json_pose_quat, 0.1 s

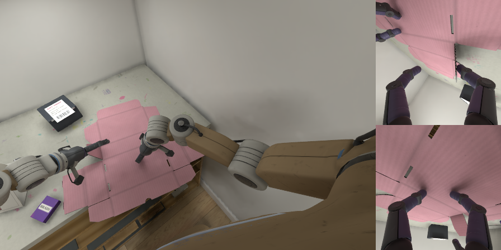R 484 -51 19, 37 22 -90, -60 80 -5, 48, tips 0 -33 146, 0 32 145. L 547 99 69, 51 -56 -65, 24 82 -52, 74, tips 0 46 145, 0 -44 146. Base. Head -27 52. Camera 82 -33 655, 55 -28 -79, -46 -89 0
{"right": {"position": [0.484, -0.051, 0.019], "rotation": [0.215, -0.312, 0.924, 0.047], "gripper": 0.048, "thumb": [0.000, -0.033, 0.146], "index": [0.000, 0.032, 0.145]}, "left": {"position": [0.547, 0.099, 0.069], "rotation": [0.293, 0.036, 0.908, -0.298], "gripper": 0.074, "thumb": [0.000, 0.046, 0.145], "index": [0.000, -0.044, 0.146]}, "base": [0.000, 0.000, 0.000], "head": [-0.474, 0.905]}

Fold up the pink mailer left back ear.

{"right": {"position": [0.483, -0.053, 0.013], "rotation": [0.214, -0.310, 0.925, 0.040], "index": [0.000, 0.032, 0.147]}, "left": {"position": [0.546, 0.067, 0.071], "rotation": [0.294, 0.016, 0.920, -0.257], "gripper": 0.072, "thumb": [0.000, 0.044, 0.145]}}
